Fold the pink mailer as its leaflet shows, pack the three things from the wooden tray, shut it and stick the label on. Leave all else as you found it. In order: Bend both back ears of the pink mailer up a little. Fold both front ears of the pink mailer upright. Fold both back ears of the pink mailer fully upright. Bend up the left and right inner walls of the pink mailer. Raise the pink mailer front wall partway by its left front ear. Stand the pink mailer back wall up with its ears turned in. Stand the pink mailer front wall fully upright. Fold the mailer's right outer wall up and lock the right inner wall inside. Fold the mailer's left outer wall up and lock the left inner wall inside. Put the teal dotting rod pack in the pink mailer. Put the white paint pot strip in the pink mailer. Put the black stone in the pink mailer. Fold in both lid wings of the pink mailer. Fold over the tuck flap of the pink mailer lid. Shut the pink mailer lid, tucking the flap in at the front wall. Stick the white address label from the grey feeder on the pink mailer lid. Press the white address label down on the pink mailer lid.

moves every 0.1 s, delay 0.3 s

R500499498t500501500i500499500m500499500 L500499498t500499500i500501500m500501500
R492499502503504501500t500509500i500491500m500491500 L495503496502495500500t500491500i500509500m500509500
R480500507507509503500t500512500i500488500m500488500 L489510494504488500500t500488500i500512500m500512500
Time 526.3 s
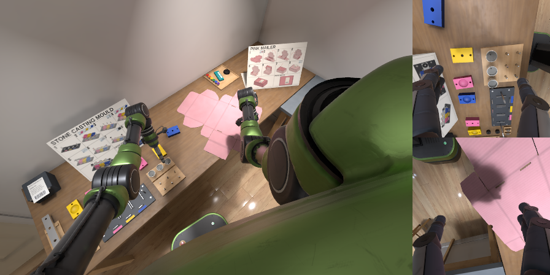C560 R558720388500600500448500586126t500425646i512574647m488574647e543643319 L436706352500600500552500414126t500575645i512426647m488426647e437625285

R468500512510515504500t500511500i500489500m500489500 L482515491506481500500t500489500i500511500m500511500
R462500513510518505500t500510499i500490499m500490499 L480516489506478500500t500489500i500511500m500511500
R461498512509519506500t500511500i500489500m500489500 L480515487506477499500t500489500i500511500m500511500
R461497510509519507500t500511500i500489500m500489500 L482513486506477499500t500489500i500511500m500511500
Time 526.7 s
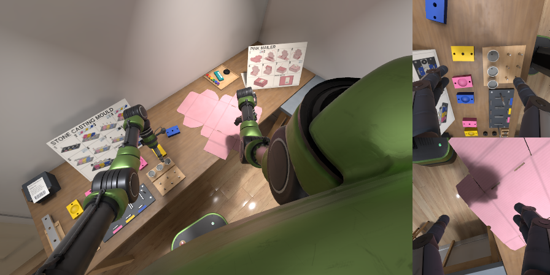C560 R554720390498600504454495589113t500434646i512564647m488564647e542643318 L434708351500600502558502419113t500566646i512436647m488436647e436627282

R462496508508519507500t500512500i500488500m500488500 L483511485506476499500t500489500i500511500m500511500
R462495507506520508500t500511500i500489500m500489500 L484509484506476498500t500489500i500511500m500511500
R461494505504520508500t500511500i500489500m500489500 L485508482505477497500t500489500i500511500m500511500
R461493503503521508500t500511500i500488500m500488500 L486506480505477497500t500489500i500511500m500511500
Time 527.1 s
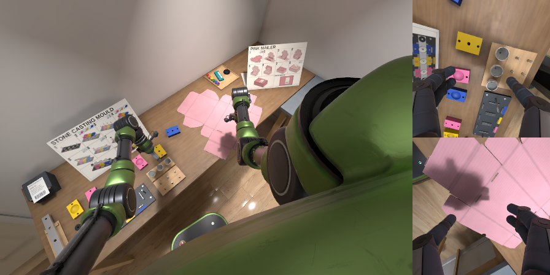C560 R541720395494599516475483595088t500447646i512552647m488552647e541644318 L428714348499600509578506438088t500553646i512448647m488448647e433635273

R460493500501520508500t500512500i500488500m500488500 L488504479504477496500t500489500i500512500m500512500
R461492498500520509500t500512500i500488500m500488500 L489502478504477496500t500488500i500512500m500512500
R461491496498520509500t500512500i500488500m500488500 L490500478504477495500t500488500i500512500m500512500
R461490494497520509500t500502500i500498500m500498500 L491499477504477495500i500508500m500508500
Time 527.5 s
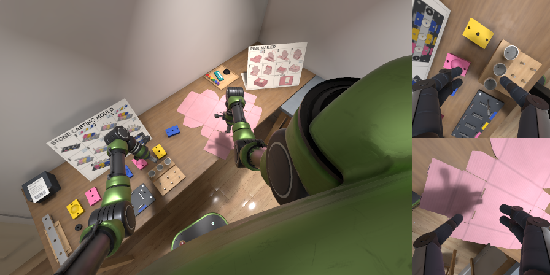C560 R527718397491597523501477597062t500460646i512539647m488539647e538644316 L422716342499599514592507462063t500541646i512460647m488460647e432643261

R461489492495520509500t500510497i500492498m500492498 L493496476503477494500t500491498i500507499m500507499
R461489490494519510500t500505500i500495500m500495500 L495495476503477493500t500496500i500504500m500504500
R462488488492518510500t500510498i500492499m500492499 L496492475503478492500t500492498i500506499m500506499
R462487486491518509500t500517494i500486496m500486496 L497491475503478492500t500484495i500513497m500513497
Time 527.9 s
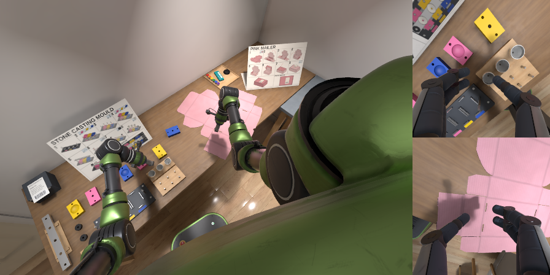C560 R514716396487596524526480595042t500470646i512529647m488529647e536645315 L419717335500598518599502489039t500528646i512472647m488472647e433649248

R463486484489517509500t500504499i500497499m500497499 L499488474503478491500t500496499i500504499m500504499
R463485481488516509500t500496502i500502501m500502501 L501486474503478491500t500504502i500498501m500498501
R463484479487515509500t500490504 L502484474503478490500t500509503
R464483478486514509500 L503482475503479490500i500496501m500496501
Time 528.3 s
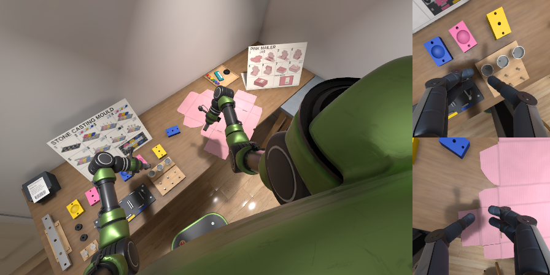C560 R501712393481597518548493587017t500484642i512518645m488518645e534646313 L418714327503597522598493516018t500516643i512481645m488481645e436653236

R464482477485513509500 L505480474503479489500
R465480476484512508500 L507477474503480488500
R466479474483511508500i500501500m500501500 L508475475504480487500
R468478472482510508500 L509472475504480487500
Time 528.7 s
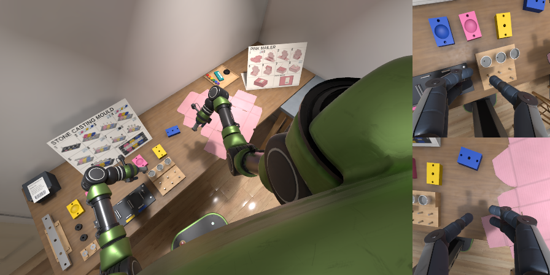C560 R488706386474596507563512577029t500476645i512522646m488522646e532647312 L419709319509596527590481540029t500523645i512477647m488477647e441655224

R475482477485508506500 L508477480503485489500
R486488486 L505486488502491494500
R495495494496502502500
L500499499
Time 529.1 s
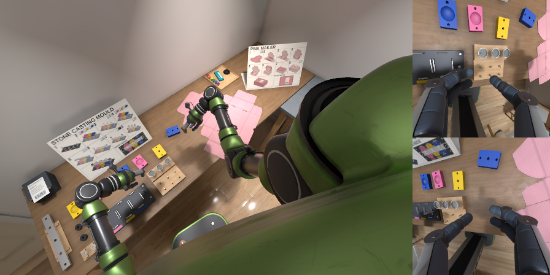C560 R476699377465593492570532564030t500476645i512523647m488523647e531647310 L421700311516593534574466559029t500524645i512477646m488477646e449655212

hold
hold
hold
hold
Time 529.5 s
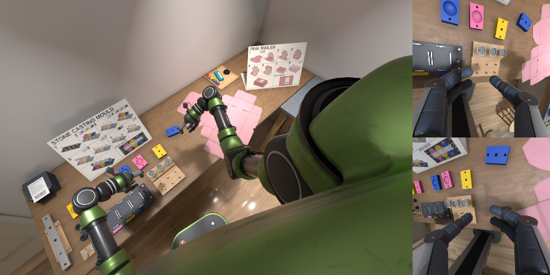C560 R473698375462592487571537560030t500476645i512523647m488523647e530648309 L422698309517592536569463562029t500524645i512477646m488477646e451655209

R501499498 L501499497
R501499498
hold
hold
R500499499
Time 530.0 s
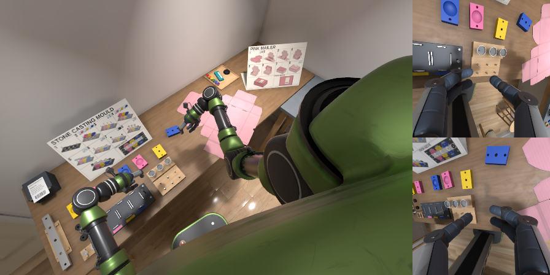C560 R473698375462592487571537560030t500476645i512523647m488523647e530648309 L422698309517592536569463562029t500524645i512477646m488477646e451655208

B500498500
B501493501
B503487503
B504480504
B505472505
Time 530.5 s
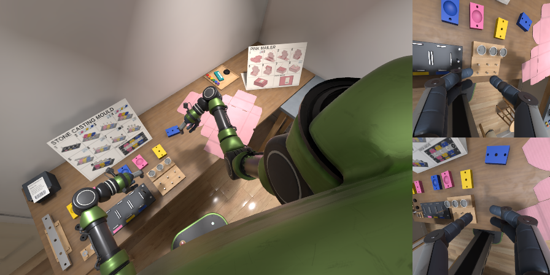C560 R474697375462592487571537560030t500476645i512523647m488523647e531648309 L422697309517592536569463562029t500524645i512477646m488477646e452655208

B506465507
B507460508
B508455509
B509449509
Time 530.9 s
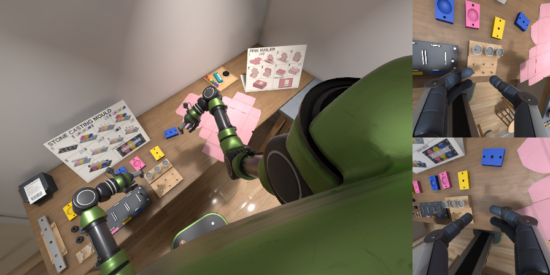C560 R474697375463592488571537560030t500476645i512523647m488523647e532648310 L423698309517592536569463562029t500524645i512477646m488477646e453655209

B511445511
B511441512
B512437512
B512434512
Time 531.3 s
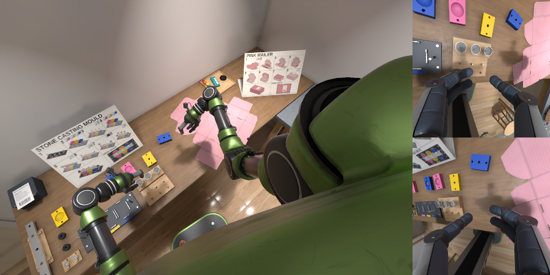C560 R474697375462592488571537560030t500476645i512523647m488523647e531648310 L422697309517592536569463562029t500524645i512477646m488477646e452655209

B513432513
B513431514
B513430514
B513430514
